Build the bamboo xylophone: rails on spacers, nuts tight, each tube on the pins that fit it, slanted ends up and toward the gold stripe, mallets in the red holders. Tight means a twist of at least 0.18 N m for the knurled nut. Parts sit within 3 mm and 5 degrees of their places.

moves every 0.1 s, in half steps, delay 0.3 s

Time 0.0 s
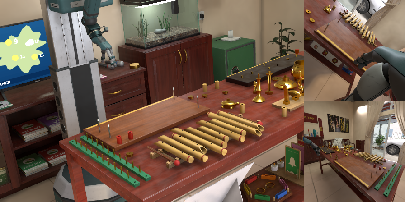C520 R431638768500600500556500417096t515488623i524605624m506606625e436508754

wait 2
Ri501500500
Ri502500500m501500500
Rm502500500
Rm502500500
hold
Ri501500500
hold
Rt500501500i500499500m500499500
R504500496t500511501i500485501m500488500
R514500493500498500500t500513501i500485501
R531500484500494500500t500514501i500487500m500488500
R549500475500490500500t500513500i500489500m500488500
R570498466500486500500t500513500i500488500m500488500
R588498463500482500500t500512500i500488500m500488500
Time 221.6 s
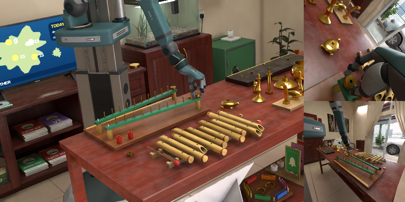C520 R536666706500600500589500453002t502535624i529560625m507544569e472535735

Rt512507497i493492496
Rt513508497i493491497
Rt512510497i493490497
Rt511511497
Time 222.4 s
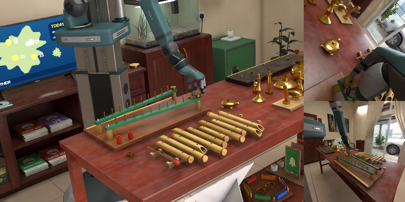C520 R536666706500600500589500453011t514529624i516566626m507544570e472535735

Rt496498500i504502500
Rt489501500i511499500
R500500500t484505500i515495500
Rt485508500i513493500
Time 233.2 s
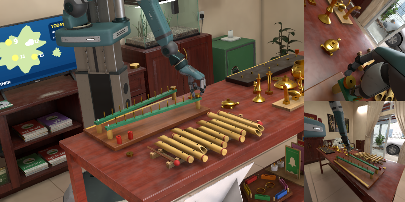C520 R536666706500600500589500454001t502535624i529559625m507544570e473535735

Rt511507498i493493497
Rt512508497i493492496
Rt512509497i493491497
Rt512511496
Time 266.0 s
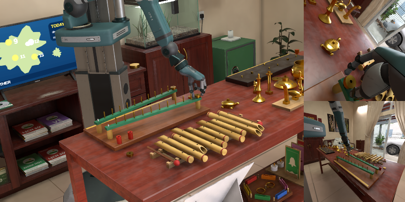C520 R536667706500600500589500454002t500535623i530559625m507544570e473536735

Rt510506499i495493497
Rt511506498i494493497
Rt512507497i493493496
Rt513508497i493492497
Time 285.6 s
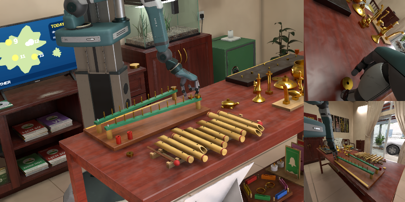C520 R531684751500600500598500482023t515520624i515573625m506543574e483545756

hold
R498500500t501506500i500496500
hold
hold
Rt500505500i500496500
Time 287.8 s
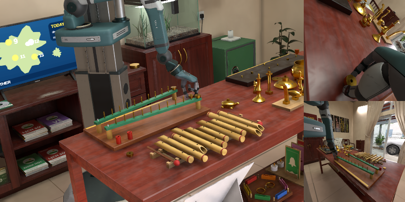C520 R531682751500600500598500482011t516529624i515567625m506544565e483544757

R491402473500506500500
R483414449500512500500
R472438424500518500500
R463462406500522500500
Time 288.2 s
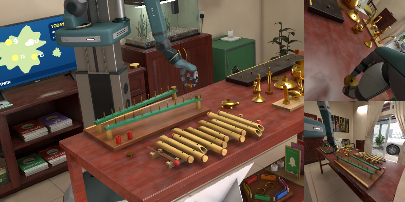C520 R530664749500600500598500480011t516529624i515567625m506544563e477527756

R454482399500524502500
R448494397500526502500
R444500399500526500500
R439500400500526500500
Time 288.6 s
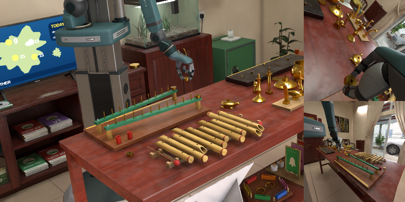C520 R523655732500600500594500465011t516529624i515567625m506545563e469519747

R435500404500524500500
R431500408498524500500
R425500410498526500500
R421500413500526500500
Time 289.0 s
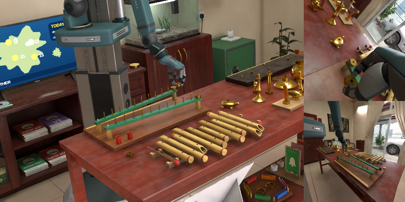C520 R512655712500600501586500449011t516529624i515567625m506545563e463518736

R419500417500526500500
R414500421500526500500
R410498425500526502500
R406498429500526502500
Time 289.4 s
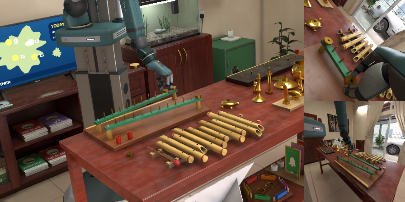C520 R499655697501600500577500436011t516529624i515567625m506545563e458518728

R404500434498526500500
R399500438498526500500
R397500444500526500500
R395498448500528500500
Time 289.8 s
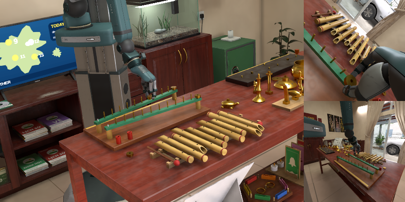C520 R479655680501600500561500421011t516529624i515567625m506545563e445517716

R392500454500528500500
R390500460500528502500
R388500466500526502500
R387498472500528502500
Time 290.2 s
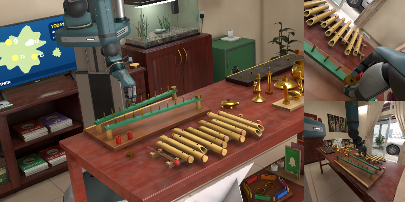C520 R458655670501600500545500411011t516529624i515567625m506545563e434516709

R395500478500526500500
R409504485498522500500
R432510490498516502500
R462516496500508502500
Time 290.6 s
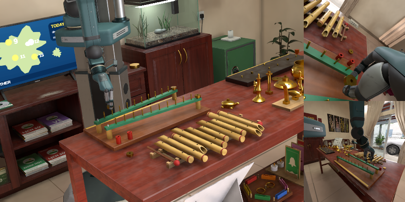C520 R437655664501600500527500404011t516529624i515567625m506545563e421516704

R484514497
R494508498
Rt499509498i502489497
hold
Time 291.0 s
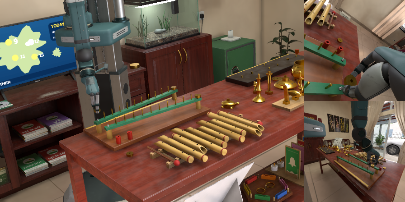C520 R428658663500600500520500402011t516529624i515567625m506545563e416518701

hold
R500510502
R498522504
R498528504
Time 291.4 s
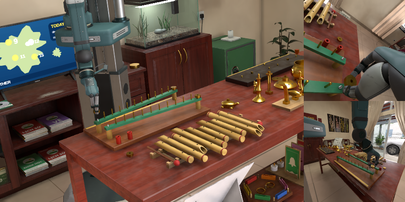C520 R427658663500600500520500402012t515529624i516566625m506545563e416518701

R498526502
hold
R500506500
R500500500
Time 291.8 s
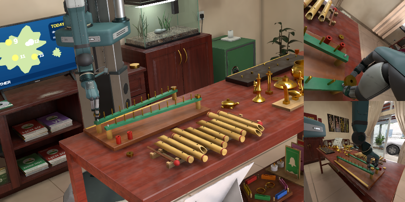C520 R427663663500600500520500402012t514529624i516566625m506545563e416523699

hold
hold
R500500500
R500504500
R500506500t501510498i501490498
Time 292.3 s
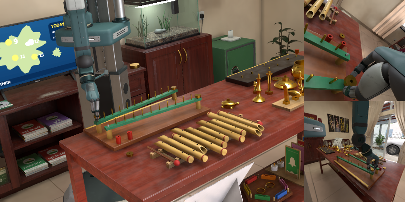C520 R427664663500600500520500402012t514529624i516566625m506545563e416524698

R500506500
R500506500
R500506500
hold
R500502502
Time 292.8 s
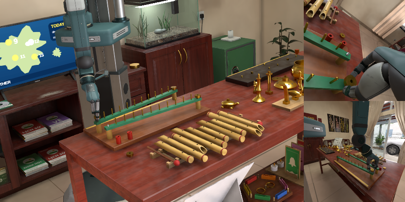C520 R427665663500600500520500402011t515529624i515566625m506545563e416525698

hold
hold
Rt501510498i501490498m500500501
Rt500500499i500500499m500500502
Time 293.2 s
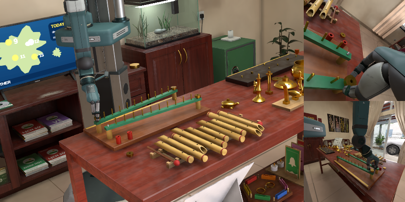C520 R427666663500600500520500402011t515529624i515567625m506545563e416525697

Rt500495500i501505500m500500503
R498500500t496496500i505504500
Rt489499500i510500500m500500502
Rt485505500i514495500m500500502
Rt486508500i512492500
Rt494509500i506492500m500500502
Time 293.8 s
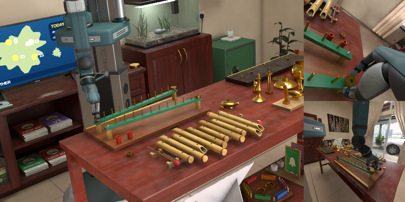C520 R427666663500600500520500402016t514526624i517571625m506544566e416525697

Rt503510500i498490499
Rt509512499i494488497
Rt511508500i494491498
Rm500500501
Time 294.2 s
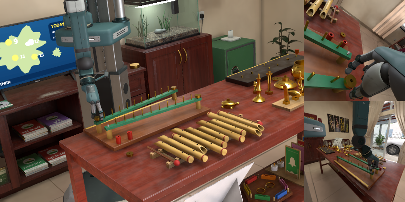C520 R427666663500600500520500402005t498533625i532562626m506544568e416525697

Rt510505499i495493497
R500500500t510506498i494492496
Rt511507497i493492496
Rt512508497i493492497
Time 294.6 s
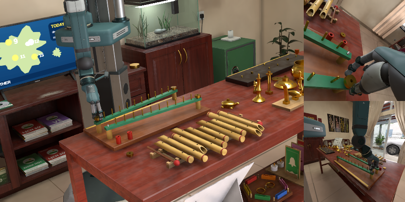C520 R427666663500600500520500402002t502536625i529561626m506544569e416525697

Rt512509497i493492497
Rt511510497i494490497
Rt510511497
Rt505499500i497501500
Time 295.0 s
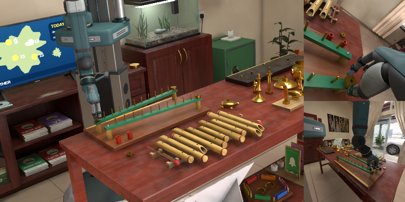C520 R427666663500600500520500402008t508532625i522564626m506544570e416526697

Rt503497500i498503500
Rt502495500i499505500
Rt499496500i501504500
Rt492498500i507502500
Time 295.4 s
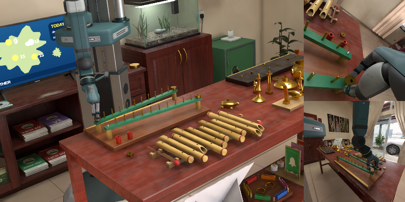C520 R427666663500600500520500402012t515529625i515567626m506544570e416526697

Rt485503500i513497500
Rt483507500i515493500
Rt489509499i510492499
Rt499510499i502491499
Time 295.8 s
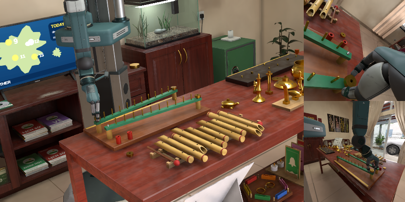C520 R427666663500600500520500402018t511525625i519571626m506544570e416525697

Rt507512499i496489498
Rt510512499i494488497
Rt510506500i495492498
Ri495493498
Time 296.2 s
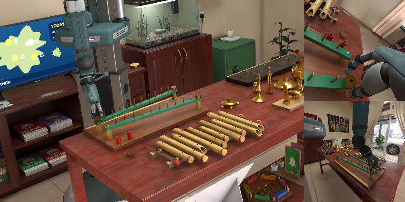C520 R427666663500600500520500402003t499535624i531561625m506544570e416525697

Rt510506499i494493497
Rt510506498i493493497
Rt512507497i493493496
Rt512508497i493492497
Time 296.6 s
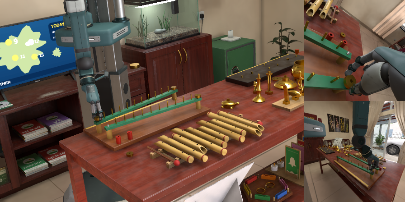C520 R427666663500600500520500402002t503535625i528561626m506544570e416525697

Rt512509497i494491497
Rt511511497i495490497
hold
Rt504499500i498502500
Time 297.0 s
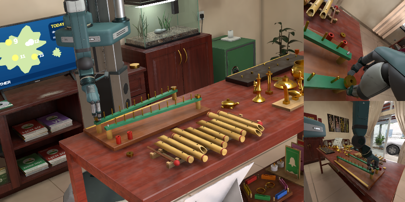C520 R427666663500600500520500402009t509531625i520565626m506544570e416526697

Rt503496499i499505500
Rt501495500
Rt495497500i504503500
Rt487501500i511499500
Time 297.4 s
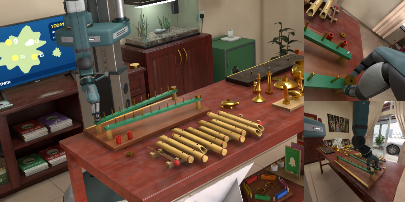C520 R427666663500600500520500402012t515529625i515568626m506544570e416525697

Rt483506500i515494500
Rt486508500i514492500
Rt495509499i506491499
Rt504511499i497490498
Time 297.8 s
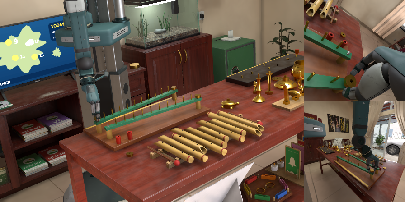C520 R427666663500600500520500402016t508526625i522570626m506544570e416525697

Rt510513499i493488497
Rt510507500i494491498
Rt510506500i495492498
Rt510506499i494492497
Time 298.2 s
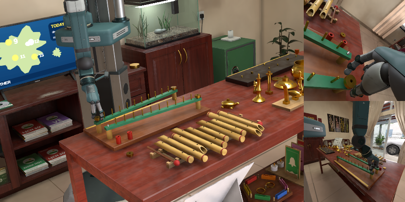C520 R427666663500600500520500402001t500536624i530560625m506544570e416525697

Rt511506498i494493497
Rt512507498i493493497
Rt512508497i493492496
Rt512509497i493491497
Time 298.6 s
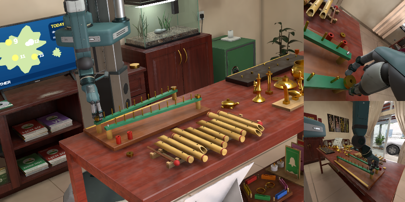C520 R427666663500600500520500402003t502535625i528561626m506544570e416525697

Rt512511497i494490497
hold
Rt506500500i498500500
Rt503497500i499503500
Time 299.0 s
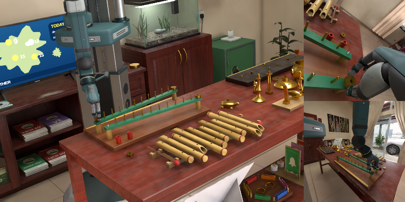C520 R427666663500600500520500402010t510530625i518566626m506544570e416526697

Rt501495500i499504500
Rt498497499i502503499
Rt491499500i509500500
Rt484504500i514496500
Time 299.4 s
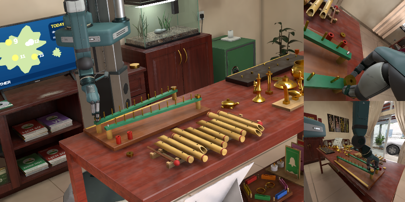C520 R427666663500600500520500402014t516527625i515569626m506544570e416525697

Rt484508500i515493500
Rt491509499i509492499
Rt501511499i501491499
Rt508512499i494488498
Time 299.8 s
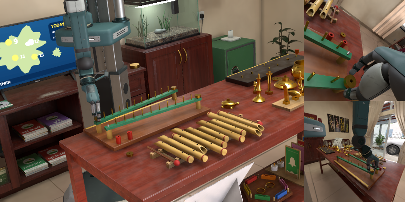C520 R427666663500600500520500402015t504527625i526568626m506544570e416525697

Rt509511499i493488497
Rt510506500i495493498
Ri495493497
Rt511506499i494493497
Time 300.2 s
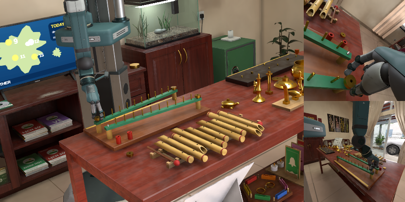C520 R427666663500600500520500402000t501537625i530560625m506544570e416525697

Rt511507498i493493497
Rt512507497i493493497
Rt512508497i493492497
Rt512510497i494491497
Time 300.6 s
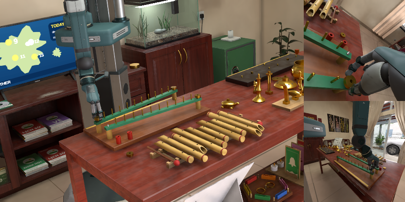C520 R427666663500600500520500402004t504534625i526562626m506544570e416525697

Ri496490497
Rt508512496i498489497
Rt503498499i498503500
Rt502495499i499505500
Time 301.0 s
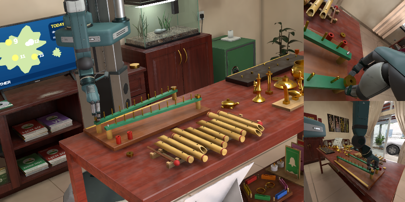C520 R427666663500600500520500402010t513530625i517566626m506544570e416526697

Rt500495500i500505500
R500500500t493497500i505502500
Rt486502500i512498500
Rt483507500i515494500
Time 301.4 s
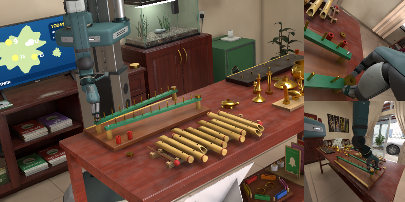C520 R427666663500600500520500402013t516528624i515568626m506544570e416526697

Rt488509500i512492500
Rt497509500i504491499
Rt506511499i497489498
Rt509512499i493488497
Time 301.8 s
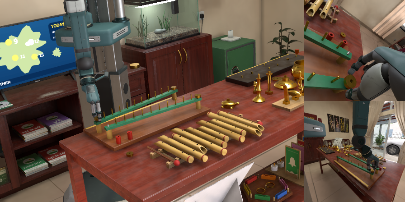C520 R427666663500600500520500402014t503527625i526568626m506544570e416526697

Rt510507500i495492498
Ri495493498
Rt510506499i494493497
Rt511506498i494493497
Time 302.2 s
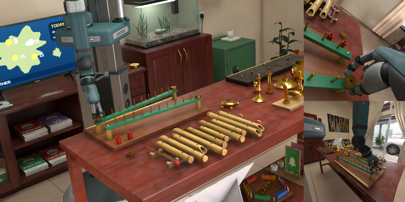C520 R427666663500600500520500402001t501536625i529560625m506544570e416526697

Rt512507497i493493496
Rt512508497i493492497
Rt512509497i493491497
Rt511511497i495490497
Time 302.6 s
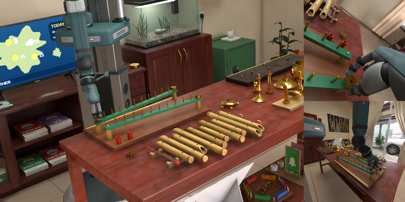C520 R427666663500600500520500402005t504533625i525562626m506544570e416526697

Rt509512496i497489497
Rt505499500i498501500
Rt503496500i499504500
Rt501496500i499505500
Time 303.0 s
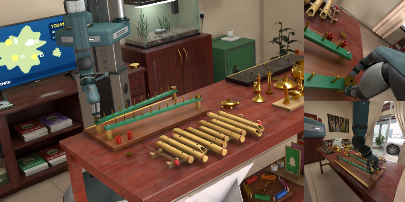C520 R427666663500600500520500402011t513529625i516566626m506544570e416526697

Rt496497500i503503500
Rt489500500i510500500
Rt484505500i515495500
Rt485508499i514492499
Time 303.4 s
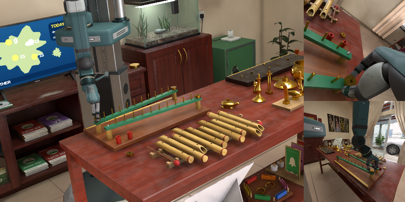C520 R427666663500600500520500402016t516526625i515570626m506544570e416526697

Rt493509499i507492499
Rt502511499i499490498
Rt509512500i494488498
Rt511508500i494491498
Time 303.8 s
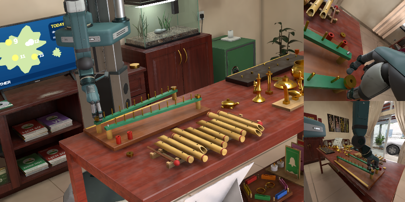C520 R427666663500600500520500402009t499531625i531565625m506544570e416526697

Ri494492498
Rt509507499
Rt510507498i494493497
Rt512507498i493493497
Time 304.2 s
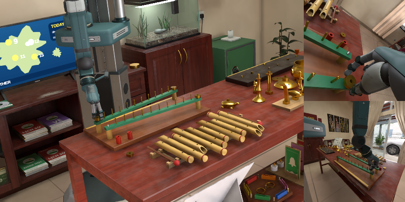C520 R427666663500600500520500402002t502536625i529560626m506544570e416525697

Rt513508497i492493496
Rt513509497i493491497
Rt512511497i494490497
Rt511512496
